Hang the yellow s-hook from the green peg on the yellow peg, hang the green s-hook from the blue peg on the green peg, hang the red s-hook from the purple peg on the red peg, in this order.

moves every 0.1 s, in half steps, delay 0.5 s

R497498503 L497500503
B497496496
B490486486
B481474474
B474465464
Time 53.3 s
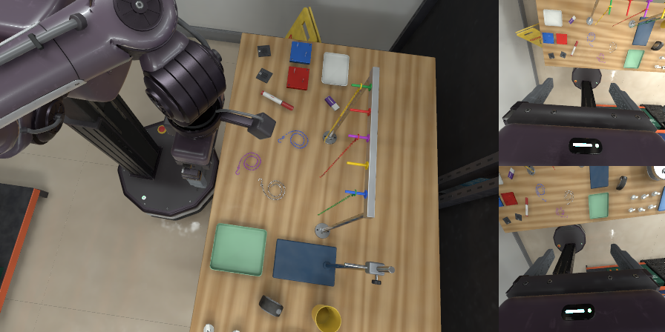C573 R483628294500600500482500402110e413560263 L524609377500600500482500402110e457550418

B469459458
B467457456
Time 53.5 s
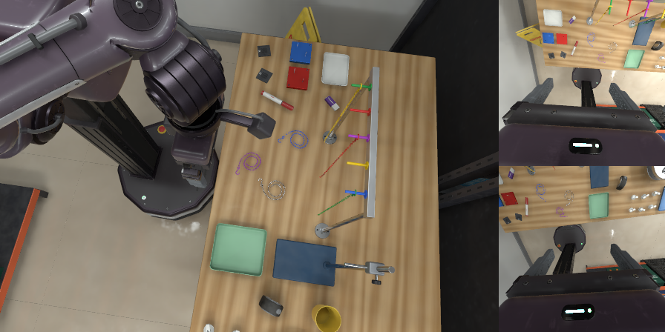C573 R483628294500600500482500402110e413560263 L524609377500600500482500402110e457550418

B470460460
B476468468
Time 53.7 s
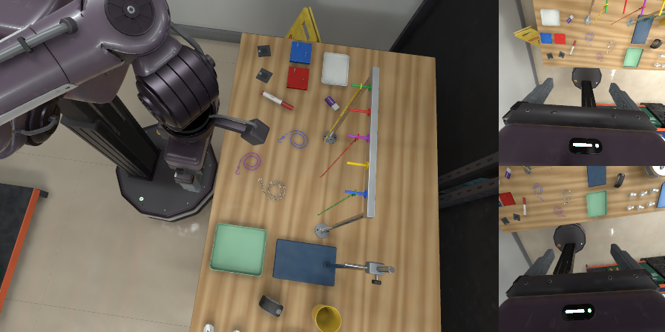C573 R477628289499600499478499402110e403560258 L521610370499600499478499402110e454550411

B484479479
B494492491
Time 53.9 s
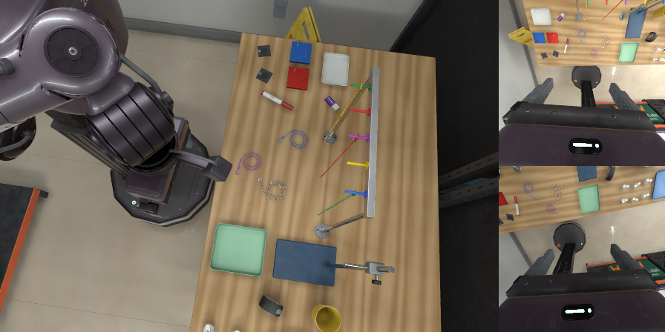C573 R461628274500600500472500404110e387560250 L511609352500600500472500404110e448550400

L513504515
hold
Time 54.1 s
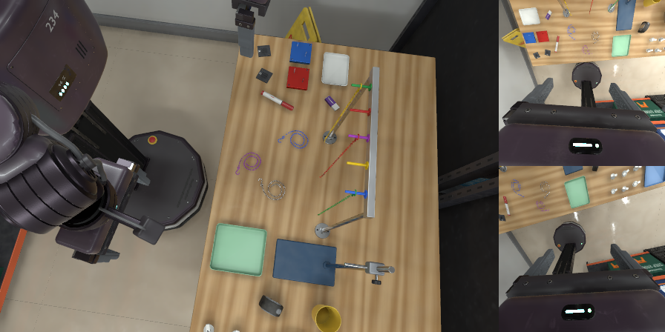C573 R444628260501600501466501406110e372560243 L498608335501600501466501406110e442550389

hold
hold
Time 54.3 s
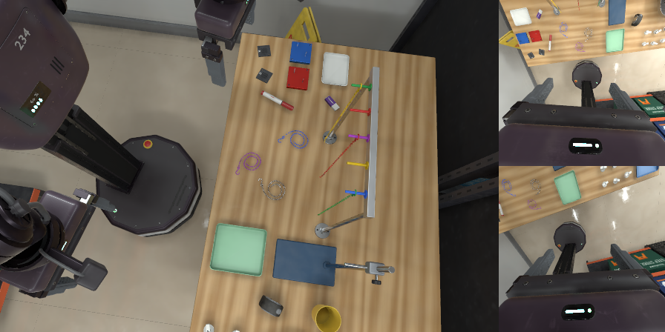C573 R437628255501600501463501407110e367559241 L493609328501600501463501407110e440550385

hold
hold
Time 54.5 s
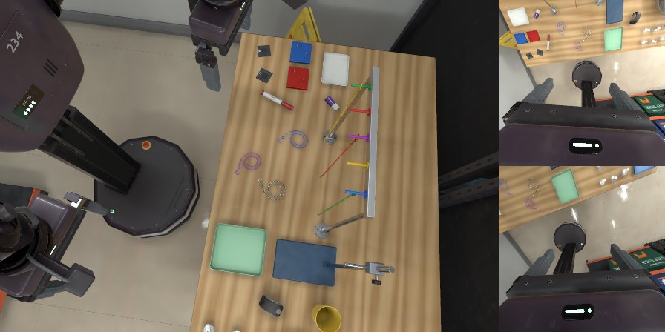C573 R437627256500600500462500408110e364559241 L494609329500600500462500407110e438550383

hold
R506500505
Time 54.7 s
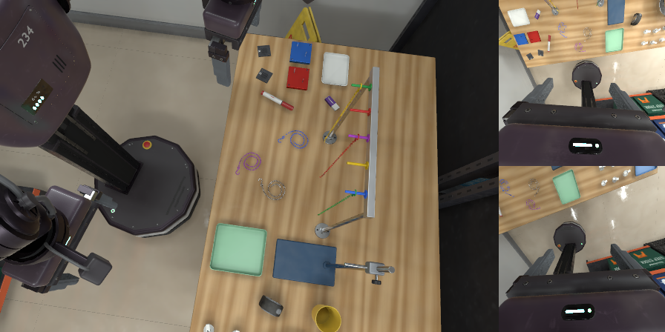C573 R440628257499600500462499407110e364559240 L497610330499600500462499407110e438550382

hold
R501498504 L502502506500500500460
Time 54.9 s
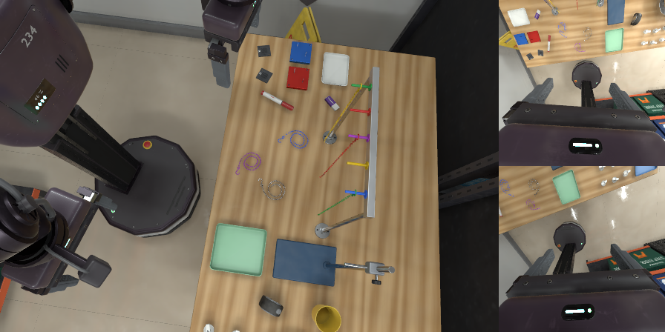C573 R438628256500600500462500407110e363560240 L495609329500600500462500407110e438550382

L501504504499500496460
L506510505499498491460
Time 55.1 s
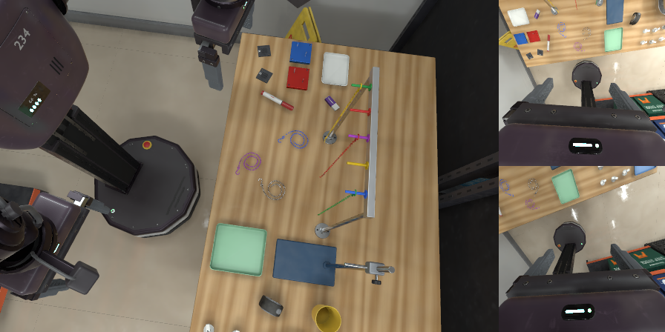C573 R436627255500600500462501408110e363560240 L493609327500600500462500407110e438550382

L519522513495496486500
L536534519493496480460e533514555
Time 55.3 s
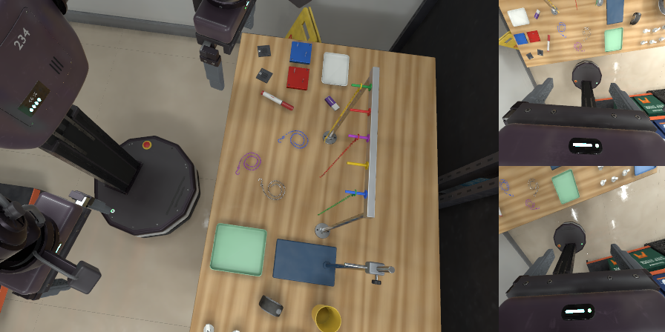C573 R437628256500600500462500408110e363559240 L494609328500600500462500407110e438550382

L554546523492496476460
L563554526490494470460e543530565
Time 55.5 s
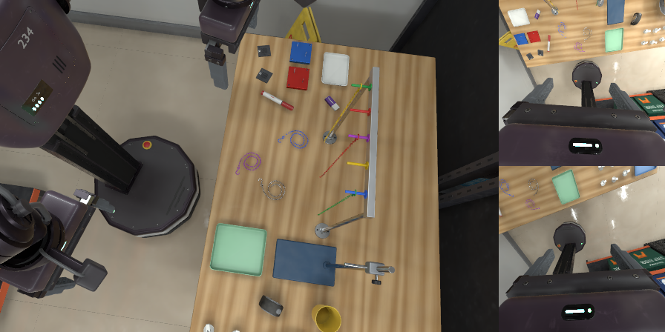C573 R438628256500600500462500407110e363559240 L495610329500600500462500407110e438550382

L566558526490494465470e553544570
L564558527490494465500e553552566
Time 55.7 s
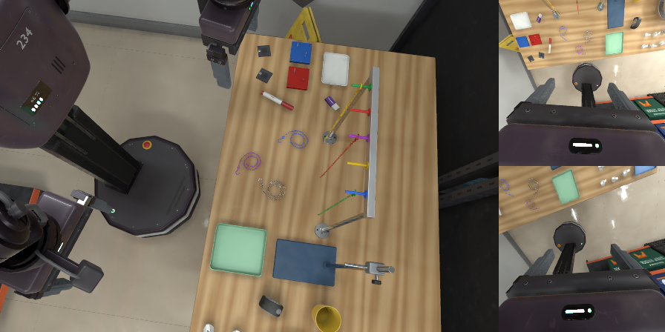C573 R437627256500600500462500407110e363560240 L496611329505600500463501407096e440550385

L566558529491492464500e548556559
L566558529490492463500e546560553
